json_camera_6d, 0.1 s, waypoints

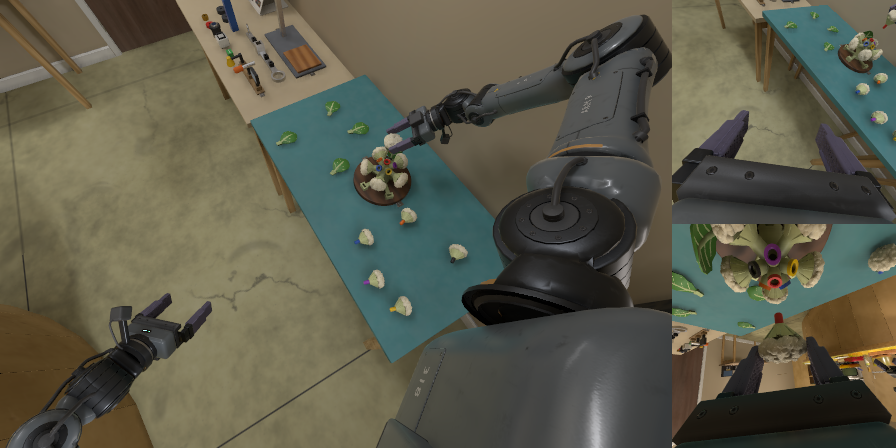R 179 -263 871, -76 27 59, 3 93 -37, 60. L -348 188 641, 19 -39 90, 98 14 -14, 94. Base. Camera 918, 0 -41 -91
{"right": {"position": [0.179, -0.263, 0.871], "rotation": [0.647, 0.266, 0.715, 0.033, 0.927, -0.374], "gripper": 0.060}, "left": {"position": [-0.348, 0.188, 0.641], "rotation": [0.073, -0.911, -0.405, 0.980, 0.141, -0.142], "gripper": 0.094}, "base": [0.000, 0.000, 0.000]}

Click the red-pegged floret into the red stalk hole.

{"right": {"position": [0.179, -0.253, 0.901], "rotation": [0.648, 0.311, 0.696, -0.002, 0.914, -0.406], "gripper": 0.050}, "left": {"position": [-0.348, 0.188, 0.641], "rotation": [0.073, -0.911, -0.406, 0.980, 0.142, -0.142], "gripper": 0.094}, "base": [0.000, 0.000, 0.000]}
